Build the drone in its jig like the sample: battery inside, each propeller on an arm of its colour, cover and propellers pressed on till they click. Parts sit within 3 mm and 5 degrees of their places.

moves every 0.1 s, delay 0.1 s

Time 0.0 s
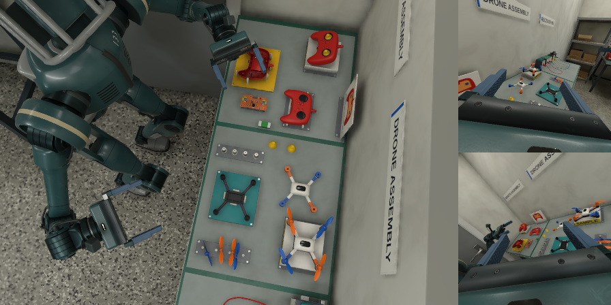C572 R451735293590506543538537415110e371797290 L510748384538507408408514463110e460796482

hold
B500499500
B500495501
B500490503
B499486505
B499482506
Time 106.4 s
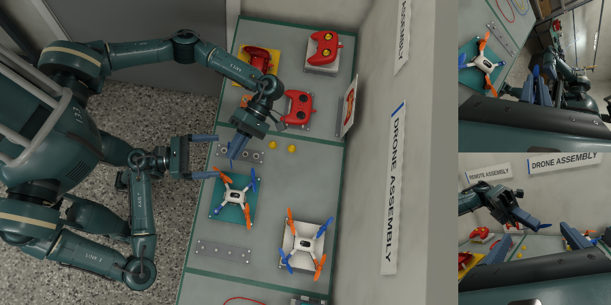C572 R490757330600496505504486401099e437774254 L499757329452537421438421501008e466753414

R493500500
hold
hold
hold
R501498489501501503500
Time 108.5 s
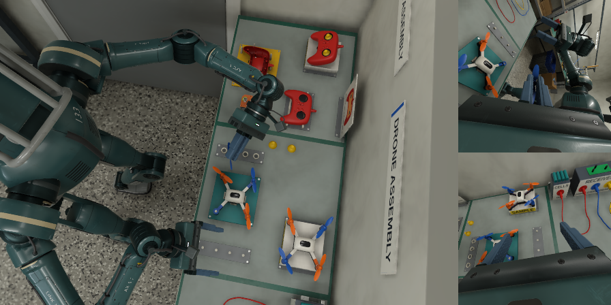C572 R491765267574567492490500401099e411761216 L499758328452538421436423501008e465753414

L491523489500503485500
L490526487501504483500
L490527487501505482500
L490527487500504483500
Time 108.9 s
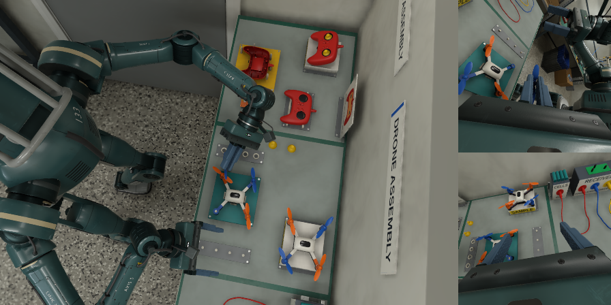C572 R491765267574567492489500401099e411761216 L495767323458549424421439504008e465756415

L490526487500504483500
R500500500 L490526487500504482500
L490526486500504482500
L490526487501504483500
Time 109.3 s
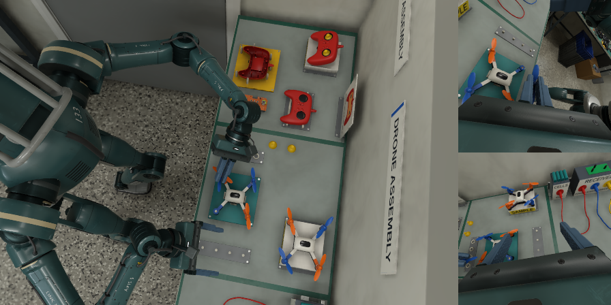C572 R491765267574567492489500401099e411761216 L491779317468560427408462509008e463760416

L490526487501504483500
L491525487500504483500
L493521488500504485500
L494516491500503489500
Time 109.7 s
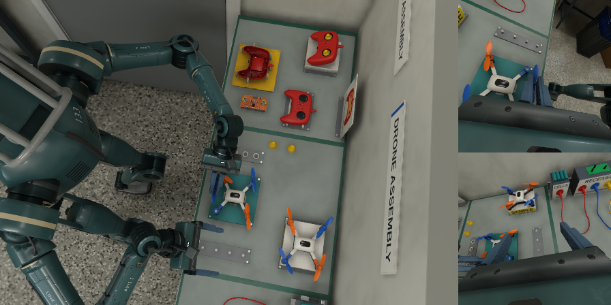C572 R491765267574567492489500401099e411761216 L487791311481568429402488515008e462763416

L495511494500502493500
L498505498500501496500
hold
hold
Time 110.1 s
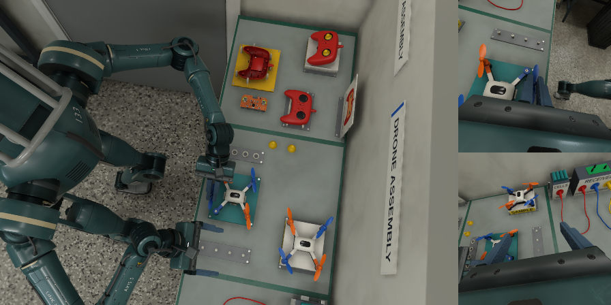C572 R491765267574567492489500401099e411761216 L485796308487570430402500518008e462764415

hold
L500500500
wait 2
L502501493
L505502485
L506503481
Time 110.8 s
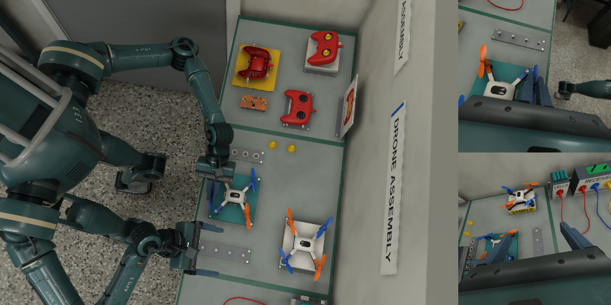C572 R491765267574567492489500401099e411761216 L485796307487570430402500518008e462764414

L505504481
L504505485
L502507491
L501509497
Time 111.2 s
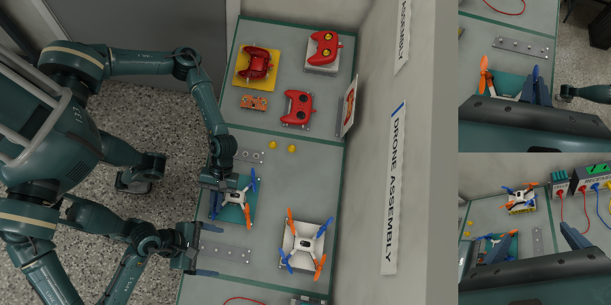C572 R491765267574567492489500401099e411761216 L488798299487570430402500518008e464765406

L500508500
L500505500
hold
hold
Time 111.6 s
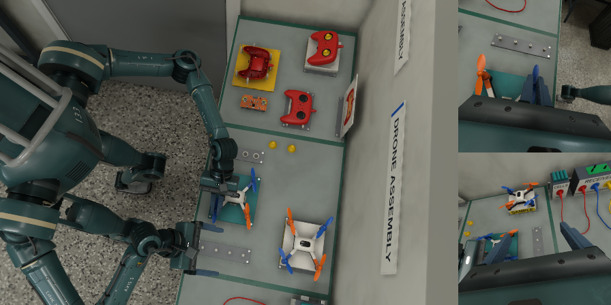C572 R491765267574567492489500401099e411761216 L488801299487570430402500518008e464767405

hold
L500503500
L500506500
L500507500
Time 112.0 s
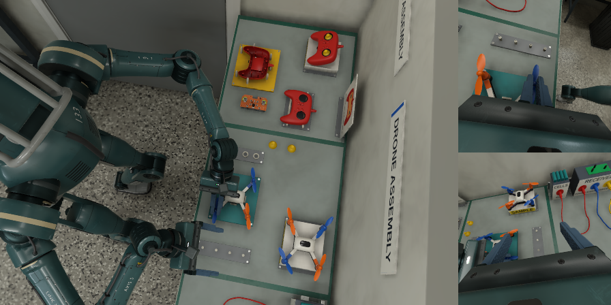C572 R491765267574567492489500401099e411761216 L488802299487570430402500518008e464767405

L500509500501500501500
L500509501
L500509501
hold
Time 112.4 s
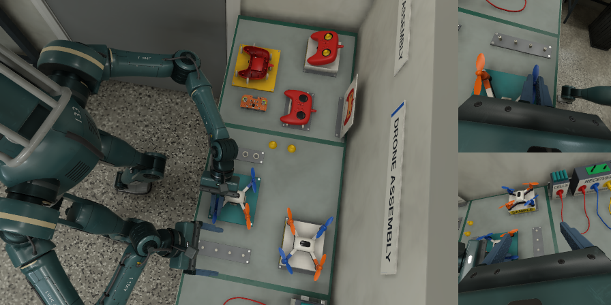C572 R490765267574567492489500401099e411761216 L488802298487570430402500518008e464767405

L500508501
L500505501
L500501501
L500498500
L500495500
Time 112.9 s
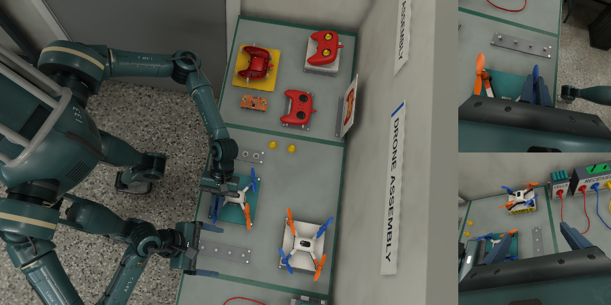C572 R491765267574567492489500401099e411762216 L488802299487570430402500518008e464767405

hold
hold
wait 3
L500502500
L500503500500500500518
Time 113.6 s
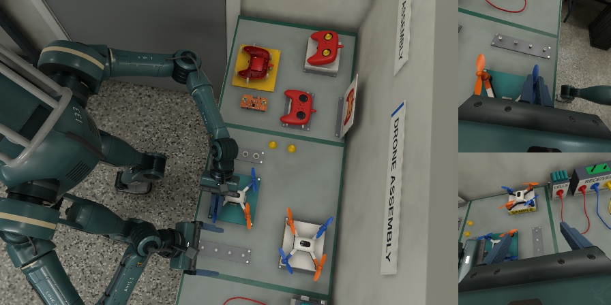C572 R491765267574567492489500401099e411761216 L488801298487571430402500518008e464766405

L500503500
hold
hold
hold
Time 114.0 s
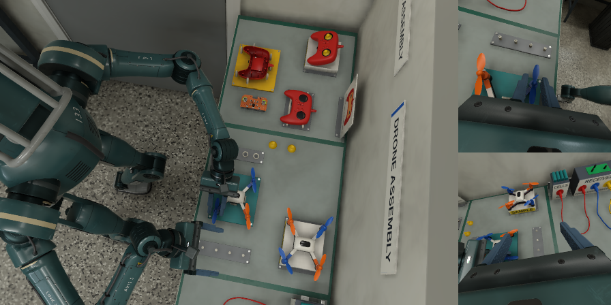C572 R491765267574567492489500401099e411761216 L488802299487571430402500518026e464767405

hold
L502490500500499500500
L507481500500498500500
L521481501499494500503
L536488502499489500500
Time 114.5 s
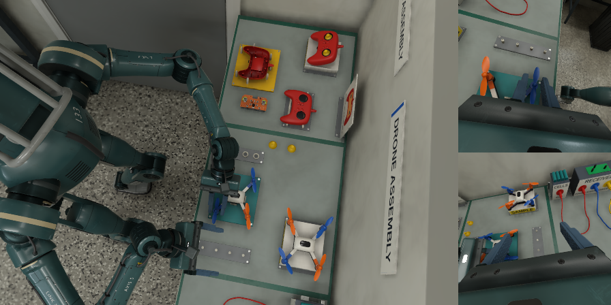C572 R491765267574567492489500401099e411761216 L489797299488570430401500517026e465765405

L543494502498486500500
L542498502498486500500
L532500501499489500500
L522500501500493499500
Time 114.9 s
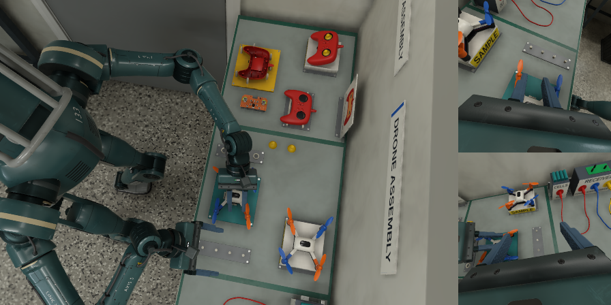C572 R491765267574567492489500401099e411761216 L506794300501569427400499498029e466762403

L511500501
hold
hold
hold
hold
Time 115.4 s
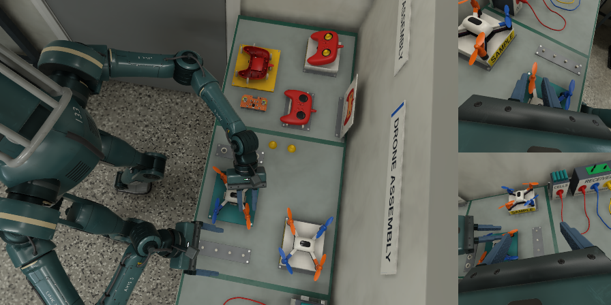C572 R491765267574567492489500401099e411761216 L512794300506569427400500492029e466762402

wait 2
L501503494
L501507488499500500500
L501510487
L501511489
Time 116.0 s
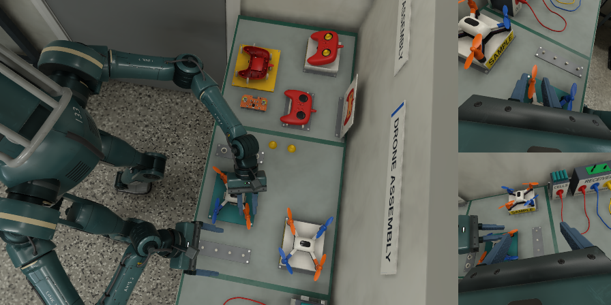C572 R491765267574567492489500401099e411761216 L513796297506568427400500492029e466762399

L501512493
L500512497
L500507500
L500502501
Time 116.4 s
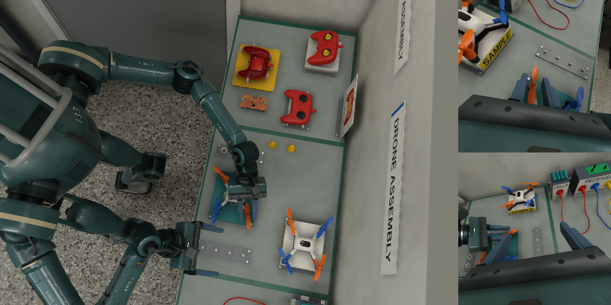C572 R491765267574567492489500401099e411761216 L513801294506568427400500492029e466765395

hold
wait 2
L501500500500500500471
hold
hold
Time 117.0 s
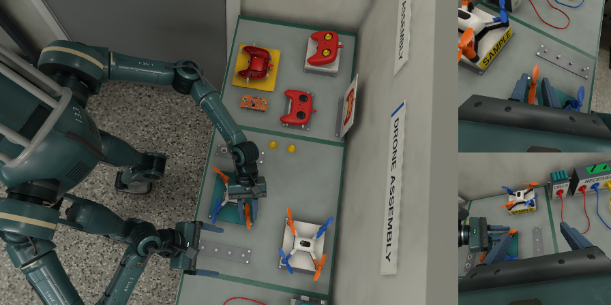C572 R491765267574567492489500401099e411761216 L513801295506568427400500492026e465765396

hold
hold
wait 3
L500503500
L500506500
